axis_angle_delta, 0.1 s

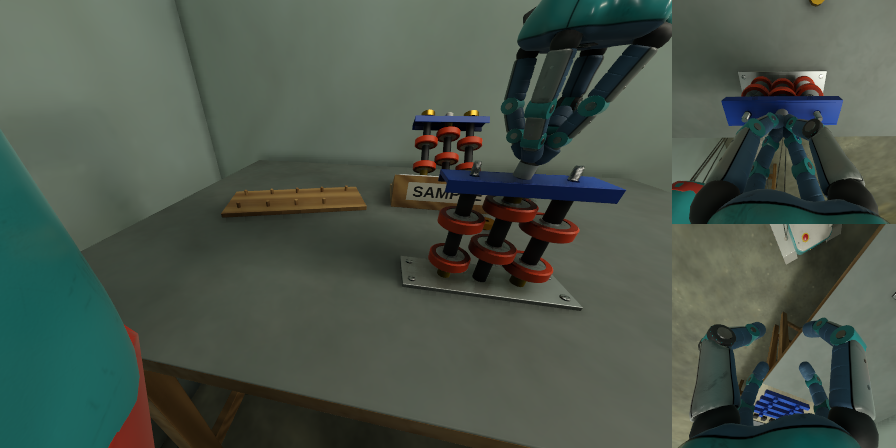R 354 -285 219, 0 0 -100, 94 33 0, 57, tips 0 -35 123, 35 0 123, 0 35 123, -35 0 123. L 432 78 174, 1 0 -100, 98 -21 1, 1, tips 0 7 125, 8 0 125, 0 -7 124, -4 0 127. Base. Head 44 30. Camera 140 62 216, 62 60 -50, 69 -72 0

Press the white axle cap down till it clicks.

right position: 0.1 0.0 0.0; rotation: -0.22 0.97 0.06 0.1; gripper: 5.7; thumb: 0.0 0.0 0.0; index: 0.0 0.0 0.0; middle: 0.0 0.0 0.0; ring: 0.0 0.0 0.0
left position: 0.0 0.1 -1.7; rotation: 0.64 0.77 0.05 0.6; gripper: 0.0; thumb: 0.0 -0.9 -0.5; index: -1.2 0.0 -0.6; middle: 0.0 1.2 -0.6; ring: 1.4 0.0 -0.6
base: 0.0 0.0 0.0
